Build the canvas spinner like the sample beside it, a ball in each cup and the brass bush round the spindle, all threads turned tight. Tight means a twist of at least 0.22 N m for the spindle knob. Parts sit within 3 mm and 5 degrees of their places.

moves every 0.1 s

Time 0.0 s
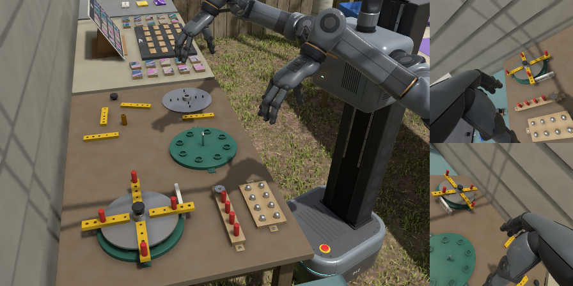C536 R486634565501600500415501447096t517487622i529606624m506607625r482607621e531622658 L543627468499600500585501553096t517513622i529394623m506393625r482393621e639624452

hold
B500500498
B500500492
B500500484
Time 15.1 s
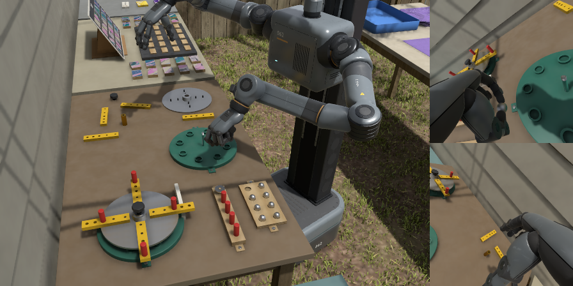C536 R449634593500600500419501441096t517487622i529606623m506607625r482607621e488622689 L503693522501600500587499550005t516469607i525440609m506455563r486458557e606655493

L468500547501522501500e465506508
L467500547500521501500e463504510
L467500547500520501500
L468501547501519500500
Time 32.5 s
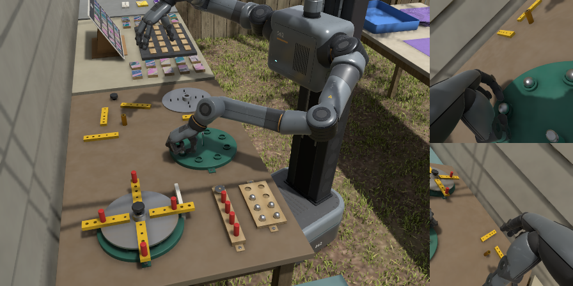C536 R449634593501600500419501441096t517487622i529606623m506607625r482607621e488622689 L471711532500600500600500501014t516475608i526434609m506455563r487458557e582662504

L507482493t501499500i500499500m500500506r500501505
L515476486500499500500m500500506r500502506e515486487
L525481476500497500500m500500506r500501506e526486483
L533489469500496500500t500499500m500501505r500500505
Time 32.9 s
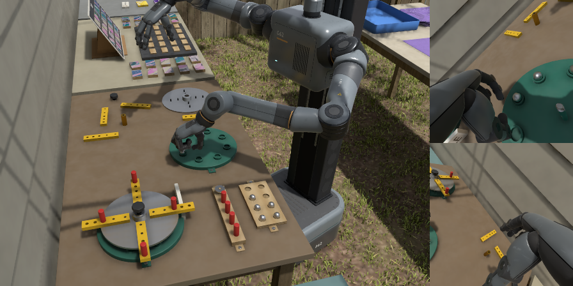C536 R449634594501600500419501442096t517487622i529606623m506607625r482607621e488622689 L479703524500600500600500504013t517474608i526433609m506456571r487460564e589657499

L537495466500496500500m500501504
L537497465500495500500
L536499465500494499500
L536500465500494499500m500500501
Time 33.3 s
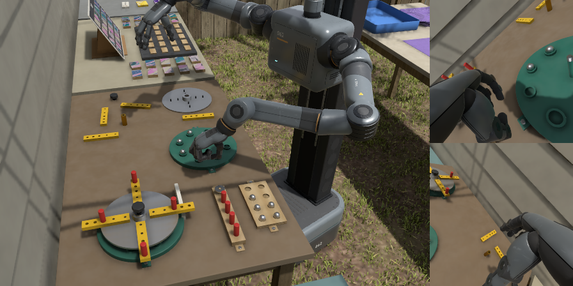C536 R449634593501600500419501441096t517487622i529606623m506607625r482607621e488622689 L495701508500600500599500512012t517474608i526433609m506456574r487460566e607654493

L536500465500495500500
L537500465500495500500e538482497
L537500465500495499500e537480499
L536501465500495499500e534480501
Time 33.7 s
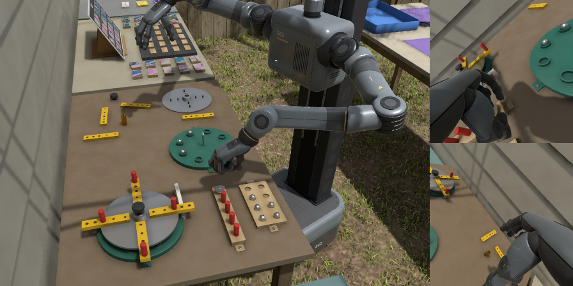C536 R449634593501600500419501441096t517487622i529606623m506607625r482607621e488622689 L511701493500600500598500520012t517473608i526433609m506456575r487460566e624647492

L536503466500495500500e531480503
L536507466500495500500
L533515469500496500500
L527522473
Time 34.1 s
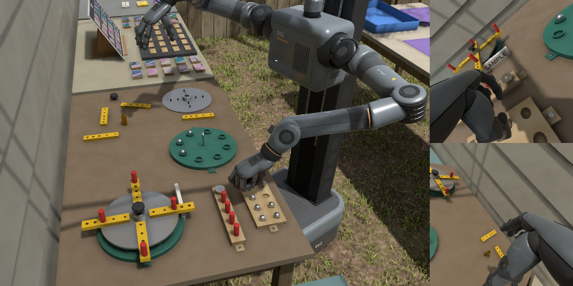C536 R449634593501600500419501441096t517487622i529606623m506607625r482607621e488622689 L526707478500600500597500526012t517473608i526433609m506456575r487460566e637640494

L516524484
L506522495
L500513500
L499504501
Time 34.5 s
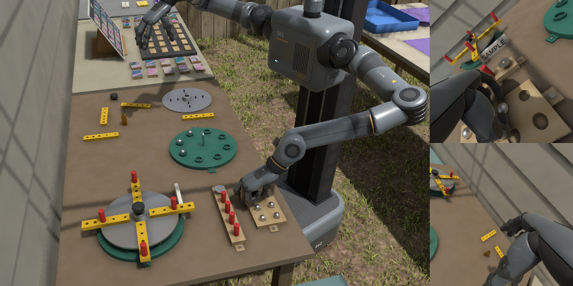C536 R449634593501600500419501442096t517487622i529606623m506607625r482607621e488622689 L529714476500600500597500526012t517473608i526433609m506456575r487460566e639642494

L500500500500499500500
hold
hold
L500501500t500498500i500503500
Lt500496500i499505500
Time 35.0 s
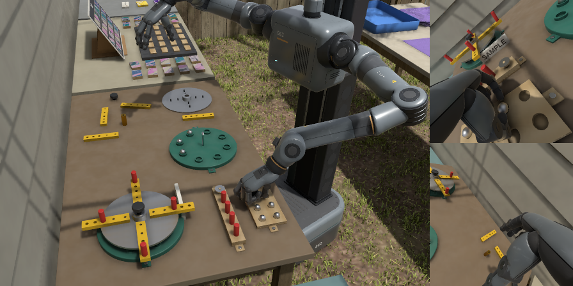C536 R449634593501600500419501442096t517487622i529606623m506607625r482607621e488622689 L529714476500600500596500527012t517473608i526434609m506456575r487460566e639642494

L500501501t500496500i499505500
Lt500497500i499505500
Lt500503500i499505500
Lt501500499i500503499
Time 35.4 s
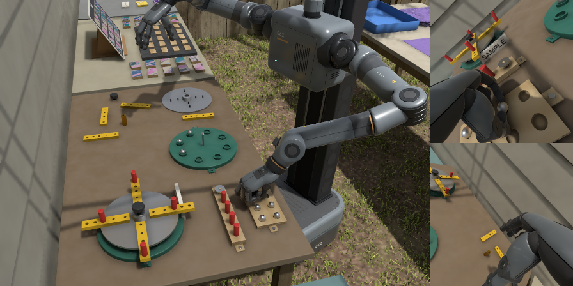C536 R449634593500600500419501441096t517487622i529606623m506607625r482607621e488622689 L529714476500600500596500527007t517471608i525440610m506456575r487460566e639642494

Lt501496498i500504497m500500497r500500497
Lt502491496i500505496
Lt501492497m500500497r500500497
L500499500t501491497i499507497m500500497r500500497
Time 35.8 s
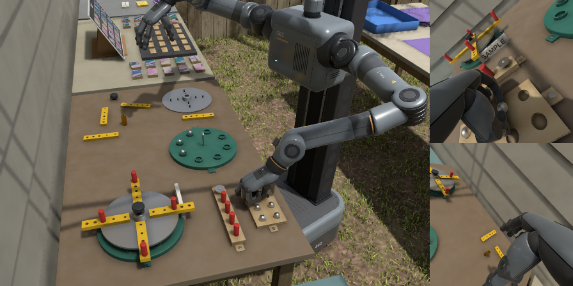C536 R449634593501600500419501441096t517487622i529606623m506607625r482607621e488622689 L529714476500600500596500527005t517470607i525440608m506456572r487460563e639642494

L500495500m500500497r500500497
L499489501i499508497m500500497r500500497
L494484506m500500497r500500497
L488481513
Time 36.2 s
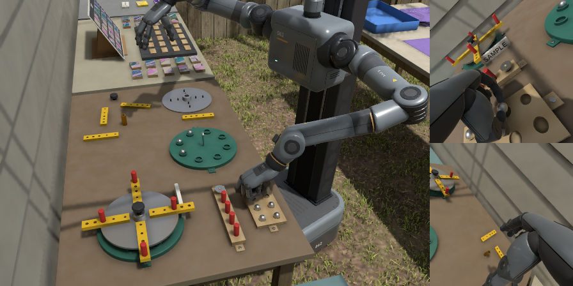C536 R449634593500600500419501441096t517487622i529606623m506607625r482607621e488622689 L528710477500600500596500527005t516470607i525441609m506456568r487459560e639640494

L478485524m500500497r500499498
L468491534
L464496538
L464498538i499508495m500499498r500499499e467521497
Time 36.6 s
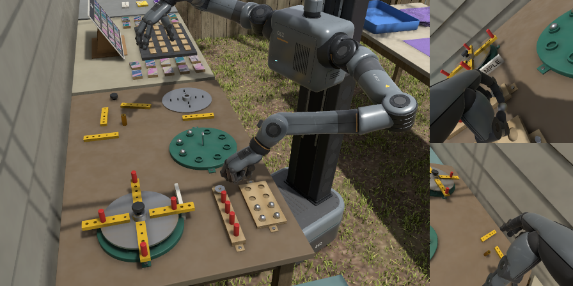C536 R449634593500600500419501442096t517487622i529606623m506607625r482607621e488622689 L516706490500600500596500527005t516470607i525441609m506456565r487459558e630647493

L465499539
L465500539
L464501539
L464502538
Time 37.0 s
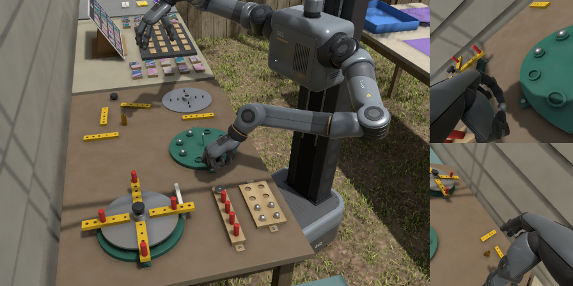C536 R449634593500600500419501442096t517487622i529606623m506607625r482607621e488622689 L500706508500600500596500527005t516470607i525441609m506455564r487458557e613657494

L465504537
L468507535
L478512525e473509510
L489514513
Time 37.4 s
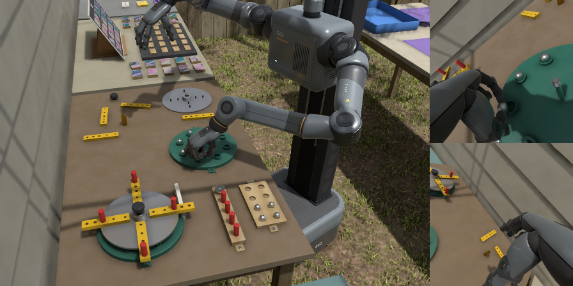C536 R449634594501600500419501442096t517487622i529606623m506607625r482607621e488622689 L487709522500600500596500527005t516470607i525441609m506455564r487458557e597663498

L496509505
hold
hold
hold
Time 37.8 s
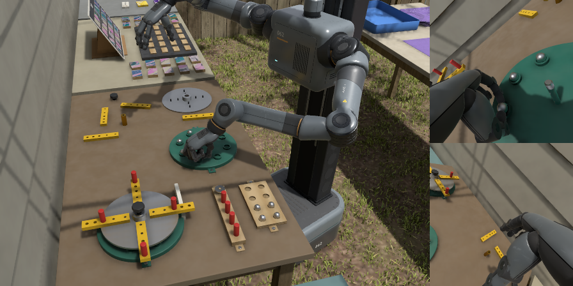C536 R449634593501600500419501441096t517487622i529606623m506607625r482607621e488622689 L486712523500600500596500527005t516470607i525441609m506455564r487458557e596664499

hold
hold
L501500499
hold
hold
L500499500
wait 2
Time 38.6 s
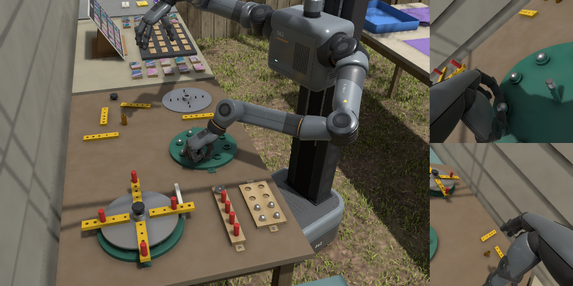C536 R449634593501600500419501441096t517487622i529606623m506607625r482607621e488622689 L486712523500600500596500527005t516470607i525441609m506455564r487458557e596664499

L500500500t502496499i500504498
L500501500t500501500i500501500
Li500499500
Lt500502500i500498500
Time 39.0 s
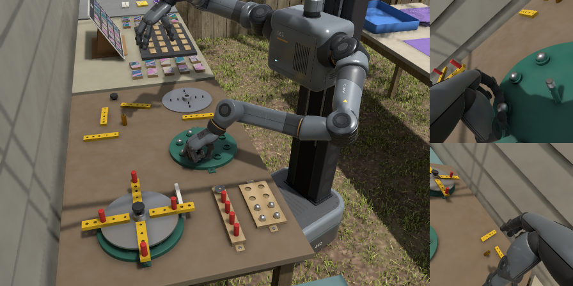C536 R449634593501600500419501441096t517487622i529606623m506607625r482607621e488622689 L486712523500600500596500527007t516471608i525440609m506455564r487458557e596664499

Lt500502500i500497500
Lt500503500i500497500
Lt500503500i500496500
L500499500t500501500i500496500
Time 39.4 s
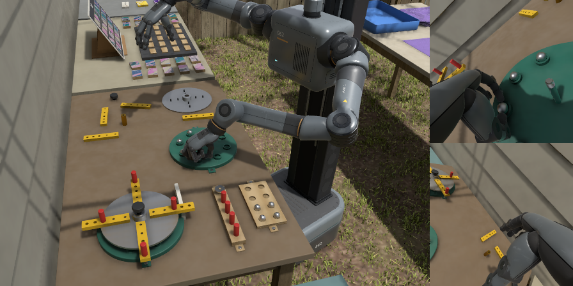C536 R449634593501600500419501441096t517487622i529606623m506607625r482607621e488622689 L486712523500600500596500527012t516474607i525437609m506455564r487458557e596664499

L500495500i500498500
L501489499i500498500m500501504r500501504
L507481491499498500500t501499500i500499500m500501507r500502506
L515476482499494500500m500501507r500502506
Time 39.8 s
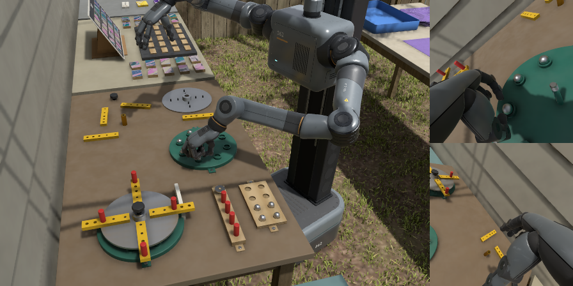C536 R449634593501600500419501442096t517487622i529606623m506607625r482607621e488622689 L487707521500600500596500528013t516474607i526434609m506456567r487459560e597662498

L525481471500490499500m500500506r500501505
L532490462500487499500m500500504r500500504
L534495458500484500500m500500503
L533498459500482500500e533489494
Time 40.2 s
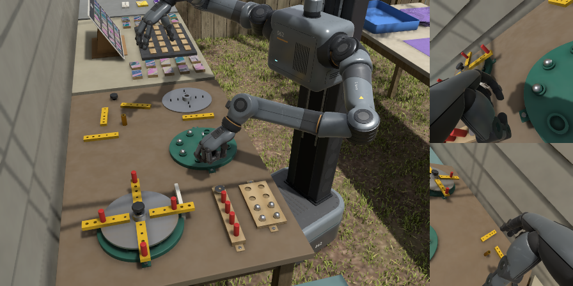C536 R449634593501600500419501441096t517487622i529606623m506607625r482607621e488622689 L500701506500600500589500546012t517473607i526433609m506457574r487460566e610658494

L533499460500481500500
L532499461500482500500
L532500461500482499500
L532501460500482499500
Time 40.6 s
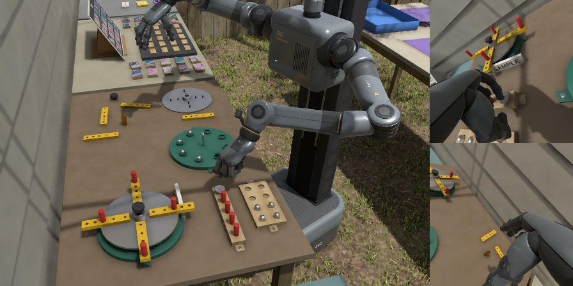C536 R449634593501600500419501441096t517487622i529606623m506607625r482607621e488622689 L512701490500600500575500566012t517473607i526433609m506457574r487460566e623654493

L533503459499482500500
L534506459499484500500e523488502
L532513462500487499500e520488502
L528520466500490499500
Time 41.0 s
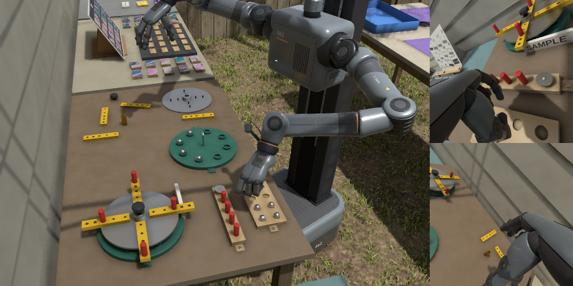C536 R449634593501600500419501441096t517487622i529606623m506607625r482607621e488622689 L528704470500600500554500584012t517473607i526433609m506457574r487460566e633649494

L517525479500494500500
L506524492
L501515499
hold
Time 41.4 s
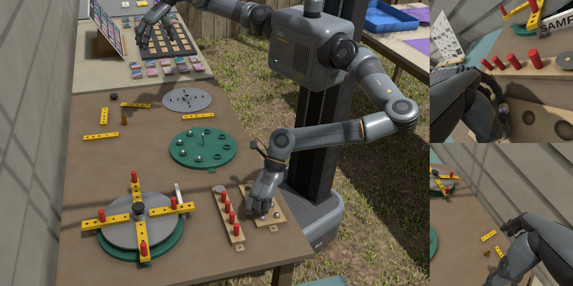C536 R449634593501600500419501441096t517487622i529606623m506607625r482607621e488622689 L533713465500600501549499587012t517473607i526433609m506457574r487460566e635651495

L500500501
hold
hold
hold
L500501500t500495500i499505500
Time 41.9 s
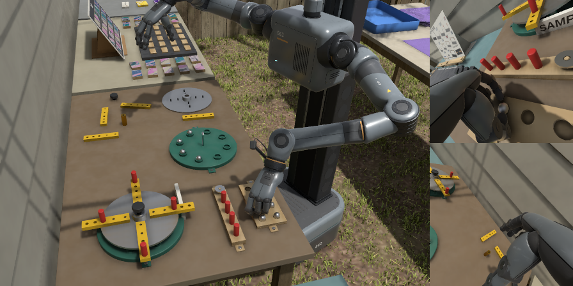C536 R449634593501600500419501441096t517487622i529606623m506607625r482607621e488622689 L533714465500600500549500587012t517473607i526434609m506457574r487460566e635651495

L500502500
Li499505500
L500500500499500500500t501500500i499505500
Lt501501499i500502498
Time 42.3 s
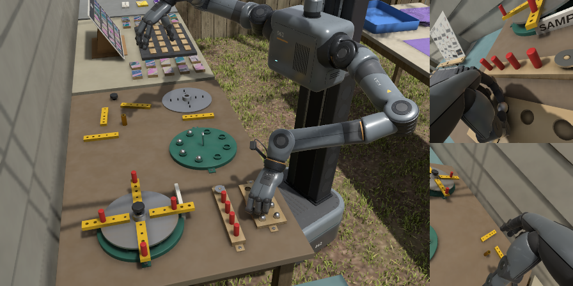C536 R449634593501600500419501441096t517487622i529606623m506607625r482607621e488622689 L532714465500600500549500587006t517470608i525439610m506457574r487460566e635652495

Lt501498498i500504497m500500498r500500498
Lt501493497i500506496m500500497r500500497
L500500500m500500497
Lt501492497i500507497m500500497r500500497
